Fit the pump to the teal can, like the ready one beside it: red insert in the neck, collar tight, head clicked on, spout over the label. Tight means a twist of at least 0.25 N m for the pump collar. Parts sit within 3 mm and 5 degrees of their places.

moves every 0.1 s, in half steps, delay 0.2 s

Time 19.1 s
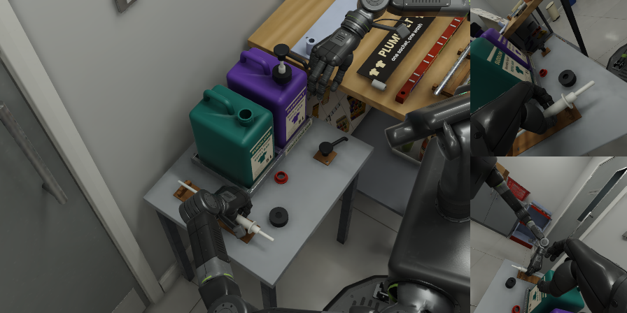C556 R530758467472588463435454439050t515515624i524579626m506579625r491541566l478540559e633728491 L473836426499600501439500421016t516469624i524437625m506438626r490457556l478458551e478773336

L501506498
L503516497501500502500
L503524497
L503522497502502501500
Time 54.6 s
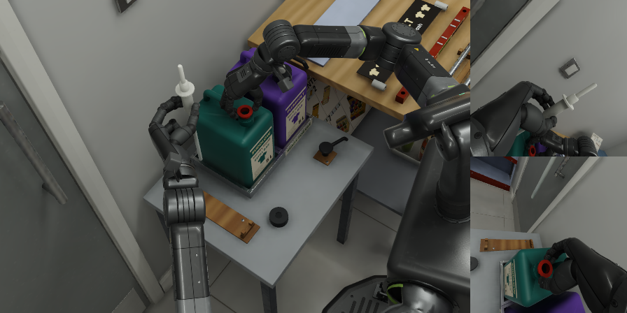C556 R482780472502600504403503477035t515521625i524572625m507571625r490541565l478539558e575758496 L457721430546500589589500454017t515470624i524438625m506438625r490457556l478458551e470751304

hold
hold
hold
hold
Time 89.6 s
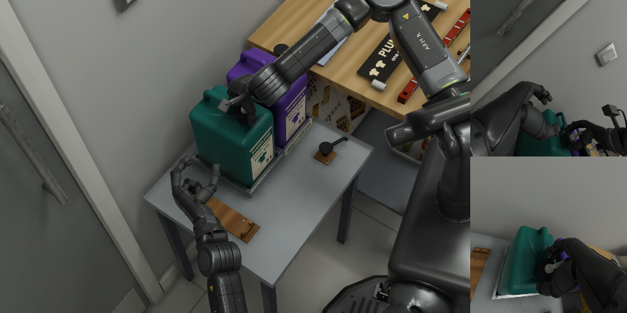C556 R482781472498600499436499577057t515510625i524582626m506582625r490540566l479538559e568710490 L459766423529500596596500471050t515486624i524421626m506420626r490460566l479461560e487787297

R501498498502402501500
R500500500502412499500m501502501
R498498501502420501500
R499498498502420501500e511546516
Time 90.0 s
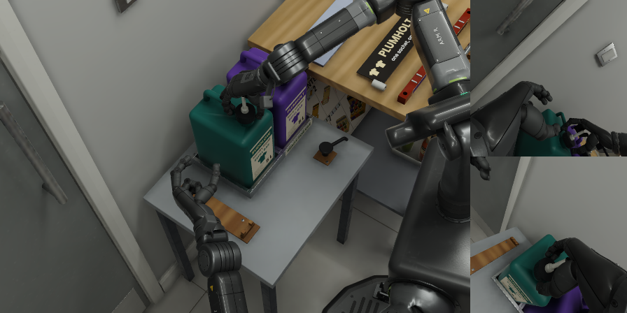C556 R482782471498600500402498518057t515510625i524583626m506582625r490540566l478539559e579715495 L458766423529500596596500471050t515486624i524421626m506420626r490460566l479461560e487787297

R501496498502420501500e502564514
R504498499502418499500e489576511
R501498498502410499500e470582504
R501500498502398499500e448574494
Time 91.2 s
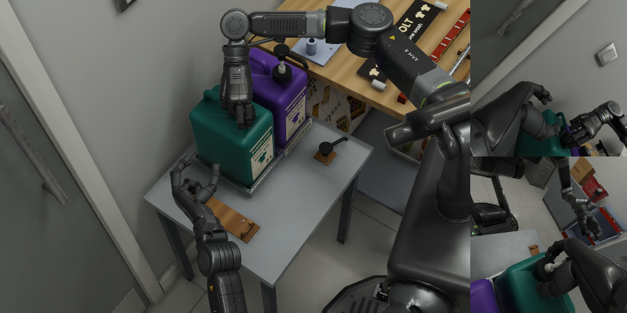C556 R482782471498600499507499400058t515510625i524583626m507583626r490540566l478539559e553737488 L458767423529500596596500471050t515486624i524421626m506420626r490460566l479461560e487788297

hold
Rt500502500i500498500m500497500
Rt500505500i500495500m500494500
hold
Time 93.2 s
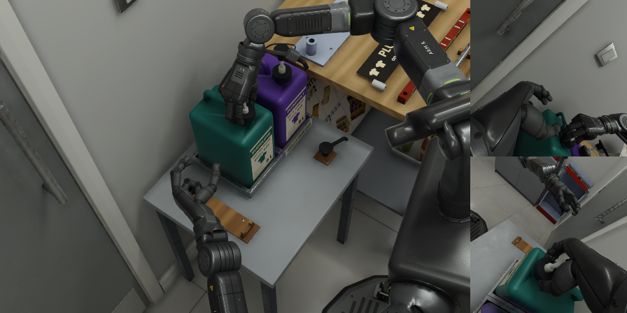C556 R482782471499600500430500428043t515516624i524574626m506573625r490540558l479540553e574733497 L459766423529500596596500471050t515486624i524421626m506420626r490460566l479461560e487787297

R500498500499588502500r499501499l500501499
R500498500498584501500
R499500498498584501500
R499498498496588501500t502515498r500502499l500501499e483472492
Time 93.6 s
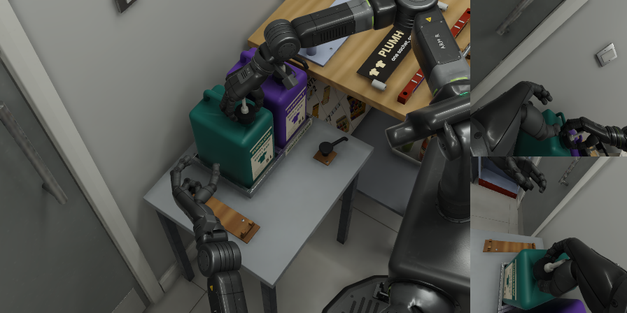C556 R482782472498600500402498481043t514516624i524574626m506573625r490542557l478541552e581727498 L458766423529500596596500471050t515486624i524421626m506420626r490460566l479461560e487787297

R500498500498594501500
R500498500498602501500
R500498500498612501500e428474474
R500500500498618501500
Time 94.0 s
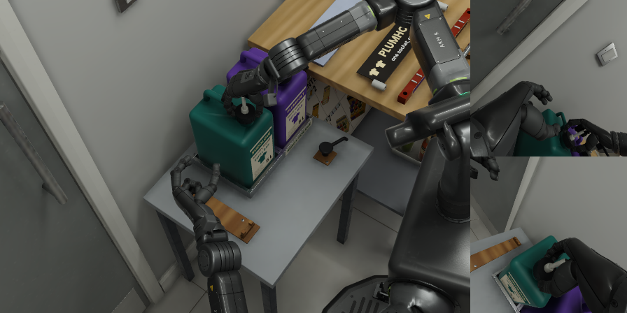C556 R482782472498600500409499540043t514515624i524573626m506573625r490543556l478542551e576722497 L458767423529500596596500471050t515486624i524421626m506420626r490460566l479461560e487787297

R502498499498622501500
R502500499498626499500e397492450
R501500498498626499500
R501500498498626499500e404500439
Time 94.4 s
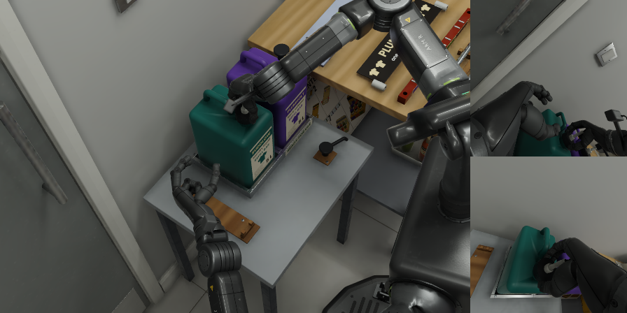C556 R482782472497600499463500593043t514515624i523573626m506572625r490543556l478542551e559719489 L458767423529500596596500471050t515486624i524421626m506420626r490460566l479461560e487787297

R501500498498624499500t505516498i500494499m500493498e414478430
R503500497498624499500e423468426
R501500496498626499500e430480428
R501500496496624499500e442500441
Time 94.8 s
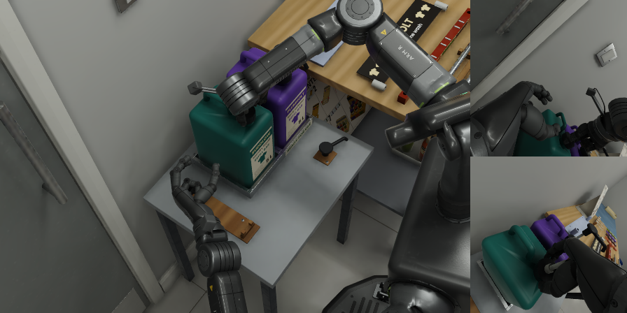C556 R483782472497600500543501590043t513515624i524573626m506572625r490543556l478542551e543716477 L459767423529500596596500471050t515486624i524421626m506420626r490460566l479461560e487788297

R499500496496606499500
R499500498496584499500e471512469
R499500498496566501500t506516498i499493498e476492467
R499500498498544501500e483482467
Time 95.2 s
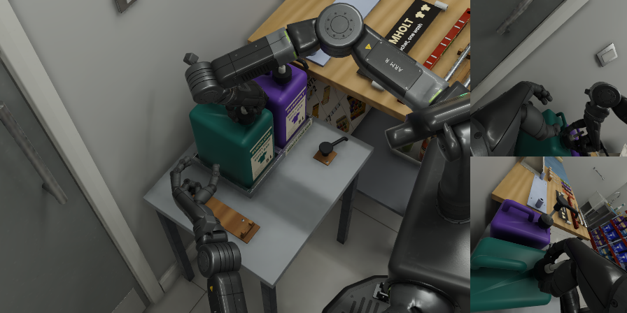C556 R483782472498600501591501541043t513515624i524573626m506573625r490543556l478542551e535717469 L458767423529500596596500471050t515486624i524421626m506420626r490460566l479461560e487787297

R499498498499522502500
hold
hold
hold
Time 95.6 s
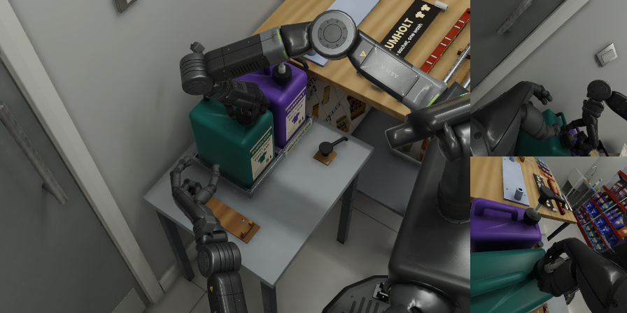C556 R483782472498600501597502522043t515516625i524574625m506573625r490543556l478542551e533714465 L458766423529500596596500471050t515486624i524421626m506420626r490460566l479461560e487787297

R500500500t503509499i499495499m500495499
R500502500498500501500t500502500i500499500m500499500
R500500500498498501500t500499500i500501500m500501500
R500498500498492501500t500499500i500502500m500501500
R500498500498470501500t501498500i500502500m500502500
R500498500500442500500t501497500i500502500m500502500
R500498500500412500500t501495500i500506500m500508500r500498502l500499502e522462506
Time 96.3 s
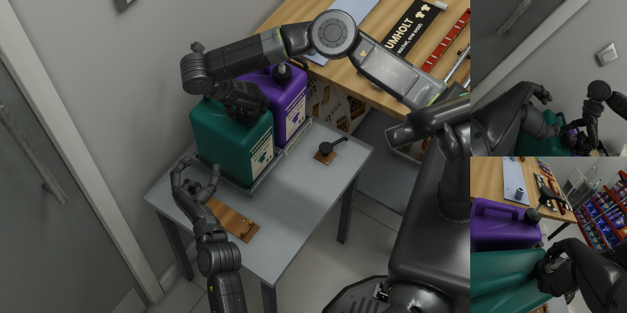C556 R483782472498600501597502526047t514514625i524576625m506575625r490543556l478542551e533713465 L458767423529500596596500471050t515486624i524421626m506420626r490460566l479461560e487787297

R502498499502392499500t500497500m500508500r500499504l500499503
R502498499502382499500t500499500m500505500r500498507l501498506
R502498499502378499500m500501500l501499504e558484552
R500498500502378501500m500499500r500500504l500500503e566504567
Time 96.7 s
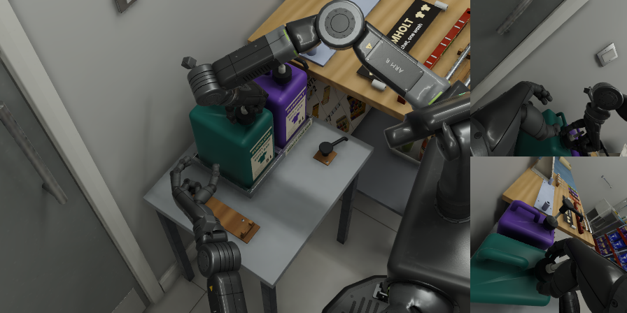C556 R482783472498600500566501575058t515510625i524582625m506583626r490542559l478541553e539706468 L458767423529500596596500471050t515486624i524421626m506420626r490460566l479461560e487787297

R500498500502378501500r500500502l500500502
R498496501502380501500r500500502e585522574
R499496498502380501500
R500498500502378501500r500500502l501500501
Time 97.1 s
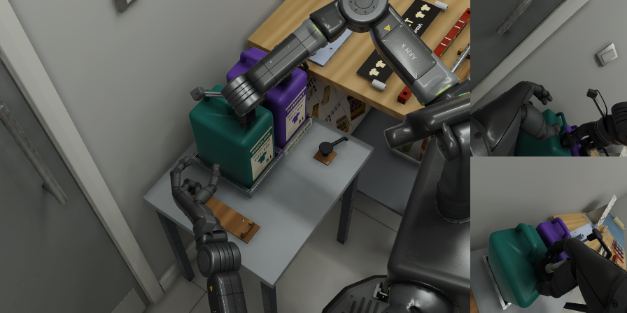C556 R482783472498600500491500600058t515510625i524582625m506583626r490541564l478540558e554706481 L458766423529500596596500471050t515486624i524421626m506420626r490460566l479461560e487787297

R501498498502378501500r500499501e596528554
R499496498502384501500l500499501
R499498498502394501500l500499501e568520529
R499500496502404499500
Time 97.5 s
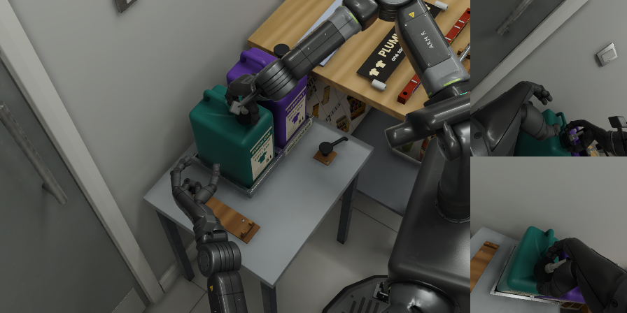C556 R482782472498600500422499562057t515510625i524582625m506583625r490540566l479540559e572712493 L459766423529500596596500471050t515486624i524421626m506420626r490460566l479461560e487787297

R499504498502414499500m502504500
R498500499502420499500m501502500
R501498498501422502500e515546517
R501496498502422501500m500499500e500568515
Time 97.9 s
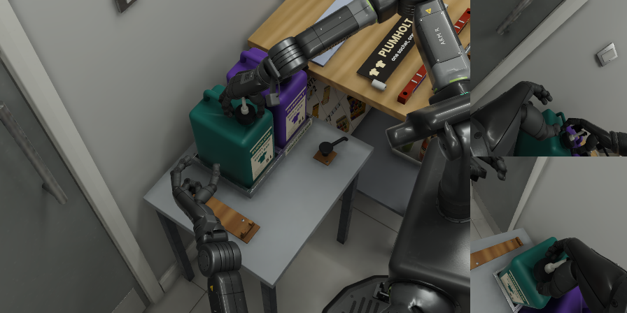C556 R482783471498600500400498505058t515510625i524582625m507583625r490540566l479539560e579716496 L458767423529500596596500471050t515486624i524421626m506420626r490460566l479461560e487787297

R504498499502422501500e491578513
R501498498502416499500e474576505
R502498499502404499500e455574496
R503500497502394499500
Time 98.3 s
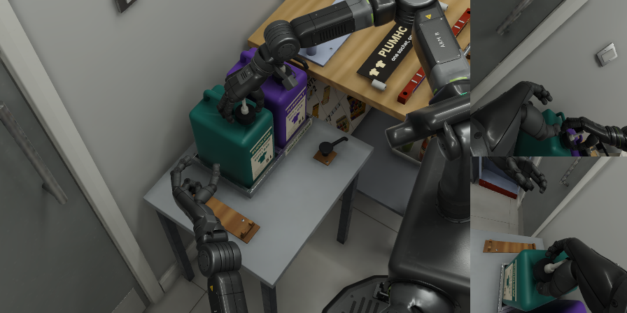C556 R482782471498600500410498456057t515510625i524582625m507583625r490540566l479539560e578729498 L458766423529500596596500471050t515486624i524421626m506420626r490460566l479461560e487787297

R503498495502384501500
R501496496502382501500
R501496496502390501500
R503498497502410501500e417494457
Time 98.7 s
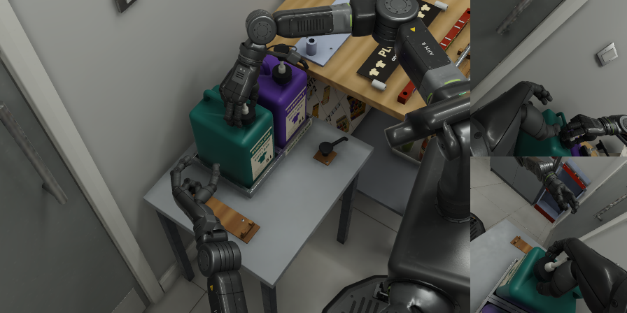C556 R482783471498600499460499409057t515510625i524582625m507583625r490540566l479539560e564738494 L458766423529500596596500471050t515486624i524421626m506420626r490460566l479461560e487787297

R503496497504446501500
hold
R502498499502496499500
hold
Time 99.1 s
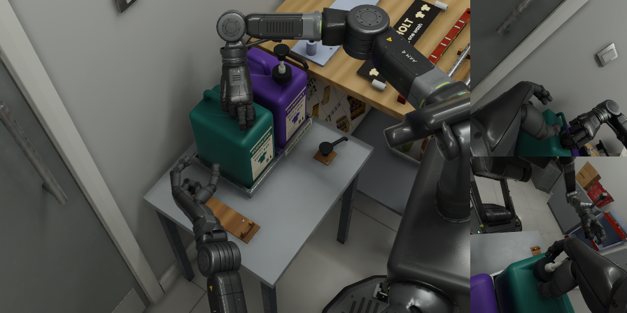C556 R482782471497600499510500400057t515510625i524582625m507583625r490540566l479539560e553737488 L458766423529500596596500471050t515486624i524421626m506420626r490460566l479461560e487787297

hold
Ri500499500
Rt500505500i500495500m500495500
hold
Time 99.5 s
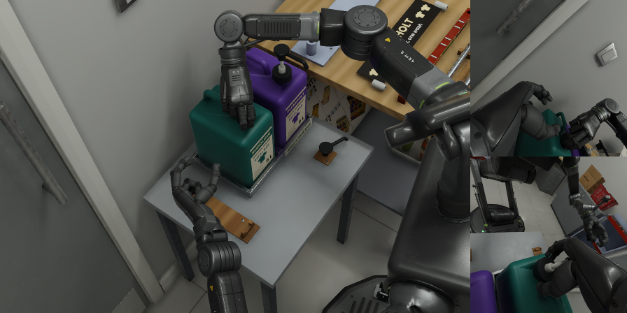C556 R482783471498600499510500401057t515510625i524582625m507583625r490540566l479539560e553737488 L458767423529500596596500471050t515486624i524421626m506420626r490460566l479461560e487787297

Ri500495500m500495500
Rt500504500i500495500m500495500
Rt500499500i500495500m500495500
R501496498i500499500m500495500
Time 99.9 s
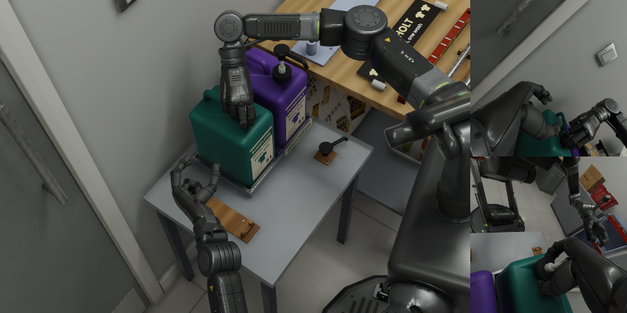C556 R482783471498600500510500401047t515514625i524576625m507576625r490540566l479539560e553737488 L458766423529500596596500471050t515486624i524421626m506420626r490460566l479461560e487787297

Rt500505500i500498500m500498500
Rt501514498i499495499m499495498r500501498l500501498
Rt502522496i499490498m499491497r500500497l501500497
Rt502522496i499489498m499490497r500500497l501501497
R501496498500516500500t502522496i499487498m500488497r500500497l501501497
R501498498500542500500r500500497
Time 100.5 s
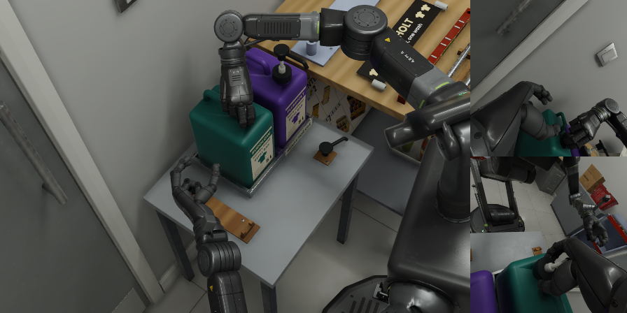C556 R482783471498600500510500401043t515516624i524574625m506574625r490540564l479539557e553737488 L458767423529500596596500471050t515486624i524421626m506420626r490460566l479461560e487787297

R500498500500574500500r500500497l500500498
R500498500498600501500t502523495r500500497l500500498e588498542
R500498500498614501500
R500498500496618501500r500501497l500501498
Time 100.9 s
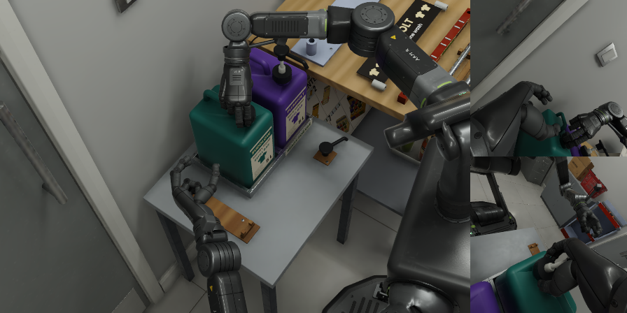C556 R482783471498600500478500402042t515516625i524573626m506573625r490540560l479540554e563737494 L458766423529500596596500471050t515486624i524421626m506420626r490460566l479461560e487787297

R500498500496610501500e579470522
R499498498496598501500
R499498498498590501500r499501499l500501499
R499498498498586501500
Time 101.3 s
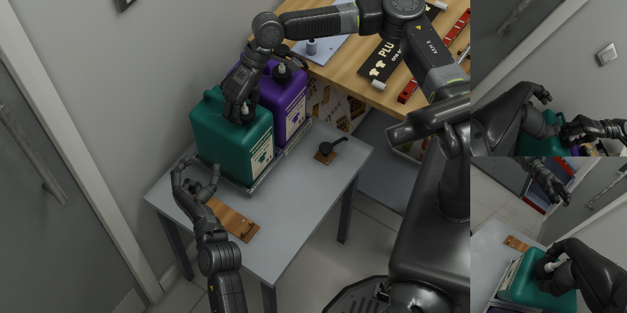C556 R482783472498600500418499443042t514516624i524573626m506573625r490541557l478541552e578732498 L459766423529500596596500471050t515486624i524421626m506420626r490460566l479461560e487787297

R499498498498586501500e506472498
R499498498496588501500r500502499e495468495
R499498498498594501500
R500498500498600501500
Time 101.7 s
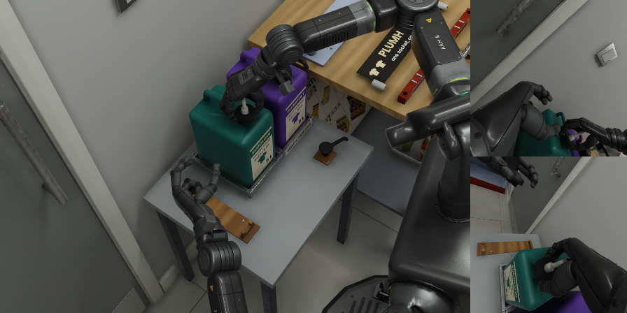C556 R482783472498600500400498496042t514516624i524573626m506573625r490542556l478542551e581727498 L458767423529500596596500471050t515486624i524421626m506420626r490460566l479461560e487787297

R500498500498608501500e434482479
R500498500498616501500t506524496m499490497
R500500500498622499500
R500498500498622499500e395490452
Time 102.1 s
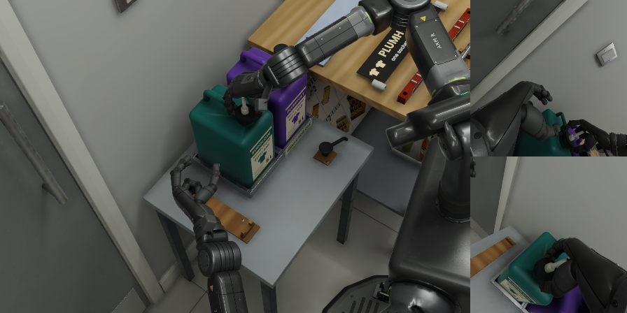C556 R482783472497600500418498558042t512516624i524573626m507573626r490543556l478542551e570723495 L459766423529500596596500471050t515486624i524421626m506420626r490460566l479461560e487787297

R500498500498622499500
R501500498498622499500e408494445
R501500498497624497500e411476433
R501500498497622497500e419456425
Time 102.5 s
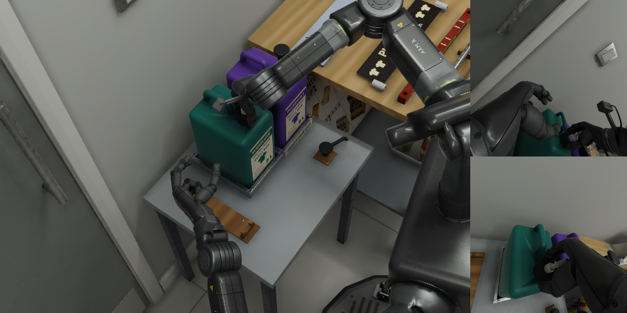C556 R482783472497600500483500599042t513515624i524572626m506572625r490543556l478542551e553722486 L458767423529500596596500471050t515486624i524421626m506420626r490460566l479461560e487787297

R501500498498616499500t507525495i498490497e430458426
R501498498498608499500e446480440
R499498498498596499500e454492448
R499498498496584499500
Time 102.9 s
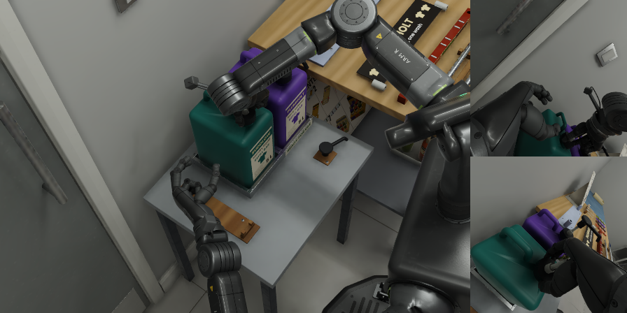C556 R483783472497600500557501582042t513515624i523573625m506572625r490543556l478542551e540715474 L458766423529500596596500471050t515486624i524421626m506420626r490460566l479461560e487787297

R501498496496570501500t511524495i499490498m500489497
R503498495496558501500t515524495m499487496e481514484
R504498493496548499500e484504481
R504498491498538499500e481486470
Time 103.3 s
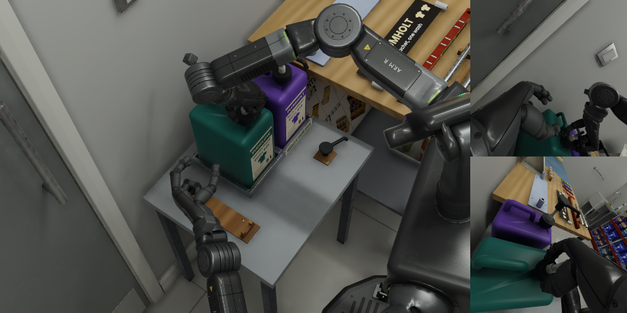C556 R482783473497600501590502544042t511517624i524571625m507575625r490543556l478542551e535717469 L458767423529500596596500471050t515486624i524421626m506420626r490460566l479461560e487787297

R504498491498526499500e486484473
R502498491498514501500t514524495e490486480
Re494500493
Rt516523496i496490498
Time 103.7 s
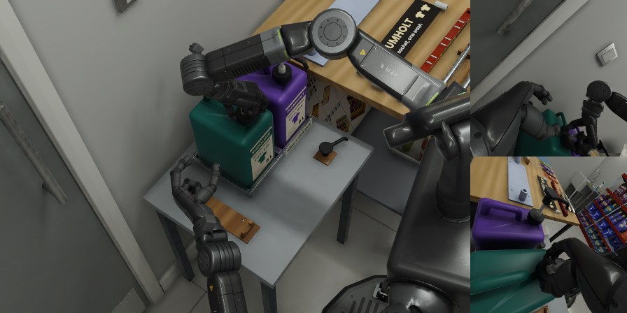C556 R482783473498600501597502525042t510516624i525571625m506575626r490543556l478542551e533714465 L458766423529500596596500471050t515486624i524421626m506420626r490460566l479461560e487787297

hold
Rt512517498i497493499m499490498
Rt503505500i499498500m500497500
R502496493t499500500i500501500m500501500
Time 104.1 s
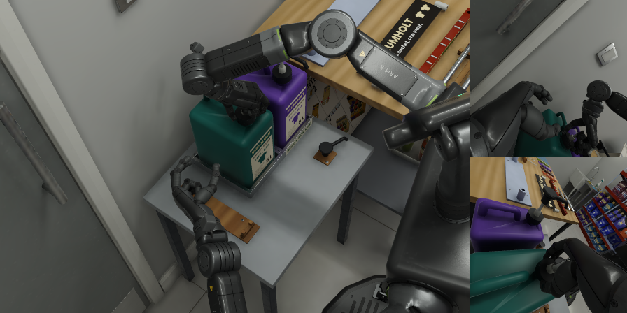C556 R482783473498600501597502524042t510516624i525572625m506575626r490543556l478542551e533714465 L458766423529500596596500471050t515486624i524421626m506420626r490460566l479461560e487788297

Rt499499500i500501500
R502492493t500499500i500501500m500502500
R503478495498490499500t500498500i500501500m500502500
R501460496499478498500t501495500i500507500m500506500r500499502l500499501
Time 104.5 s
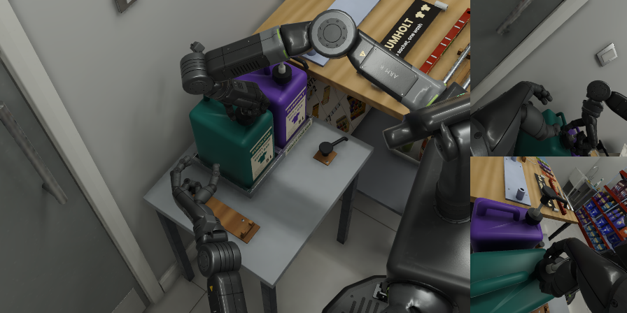C556 R482783472498600501597502523046t510514624i526574626m506577626r490543556l478542551e533714465 L458766423529500596596500471050t515486624i524421626m506420626r490460566l479461560e487788297

R501440498499466498500t503496500i499509500r500498504l500498503
R501430498502460499500t504498500i498507499m500504499r500497505l501498506
R501426498500456500500i498502500r500499506l500499504
R501426498499456498500t502500500l500500503e520450488
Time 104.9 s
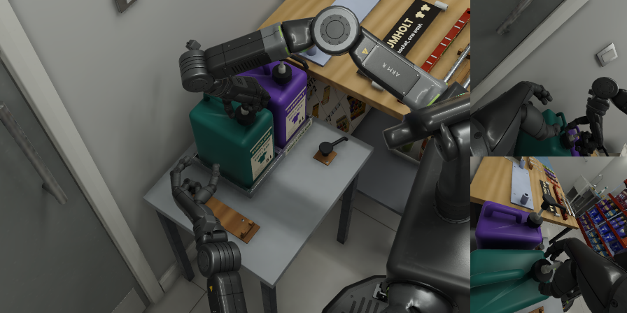C556 R482775472499600500593501538057t512510624i525582626m506582626r490541559l478540553e535708464 L458766423529500596596500471050t515486624i524421626m506420626r490460566l479461560e487788297

R503428497501456498500r500501503
R507434496501458498500t501500500r500500502l501500502
R522452490502458499500
R537470485500458500500r500499501
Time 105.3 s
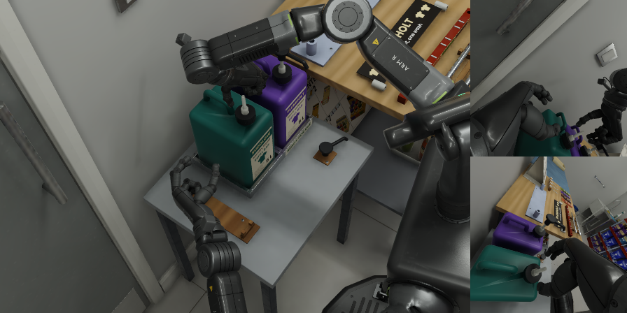C556 R482761471500600500578500563058t514510624i524583626m506583625r490541564l478540557e540698463 L458766423529500596596500471050t515486624i524421626m506420626r490460566l479461560e487787297

R556492478500456500500r500499501l500499501
R567506473500456500500
R575514471500456500500e564476534
R575516471500458500500e561480531
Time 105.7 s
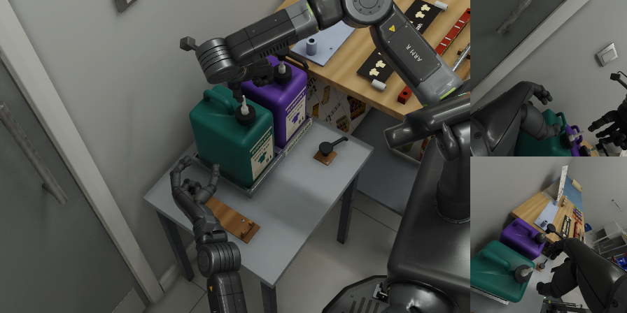C556 R490757468500600500557500582058t515510624i524583626m506583625r490540566l478539559e551692469 L458766423529500596596500471050t515486624i524421626m506420626r490460566l479461560e487787297

R571518472499458498500e558486530
R568522475499458498500e554496531
R563524480499456498500e552502531
R560528485500458500500e551508534
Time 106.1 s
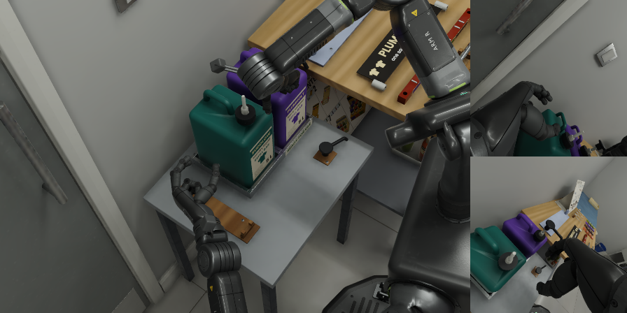C556 R503760463500600500531500595058t515510624i524583626m506583625r490540566l478539559e562689475 L458766423529500596596500471050t515486624i524421626m506420626r490460566l479461560e487787297

R556532491500456500500e549512534
R551538496500456500500e548524539
R544540502500456500500e547546549
R538546508500458500500e549558555
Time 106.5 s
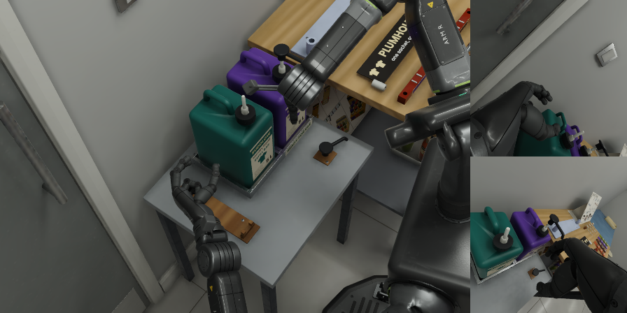C556 R514766460499600501502499600058t515510624i524583626m506583625r490540566l478539559e572691481 L458766423529500596596500471050t515486624i524421626m506420626r490460566l479461560e487787297

R531548514500458500500e550566554
R524552518501458502500e554576553
R517554524501458502500e561594554
R509556531501458502500e570606551
